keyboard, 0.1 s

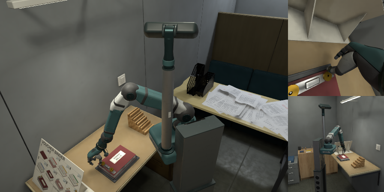R -360 1115 921, 7 100 0, -100 7 -5, 21, tips 23 23 124, 15 75 125, 6 44 74. Base. Camera 1188, -2 54 84, 100 4 0

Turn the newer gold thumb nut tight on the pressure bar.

> d6 w4 z2 thumb -2 0 0
